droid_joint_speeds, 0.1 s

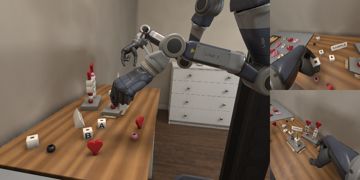R joints 52 28 -41 96 56 -90 -13, 471 -198 202, -17 37 -91, 91 42 0, 27, tips 15 18 124, 15 76 125, 6 43 74, -10 41 66, -22 39 60. L joints 24 -20 -16 122 -9 -60 40, 399 228 129, 26 -28 -92, -74 -67 -1, 14, tips 15 -26 124, 15 -65 125, 6 -45 63, -10 -43 56, -22 -42 50. Torso joints 665. Base. Camera 262 718 321, 18 -94 -28, -98 -19 2

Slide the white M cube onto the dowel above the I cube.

[0.00, 0.00, 0.00, 0.00, 0.00, 0.00, 0.00, 0.72, 0.000, 0.000, 0.000, 0.000, 0.000, 0.000, 0.000, 0.000, 0.000, 0.000, 0.000, 0.000, 0.000, 0.000, 0.000, -0.26, 0.52, -0.47, 0.04, -0.08, -0.63, 0.16, 1.00, 0.000, 0.000, 0.000, 0.000, 0.000, 0.000, 0.000, 0.000, 0.000, 0.000, 0.000, 0.000, 0.000, 0.000, 0.000, 0.000, 0.000, 0.000, 0.00]
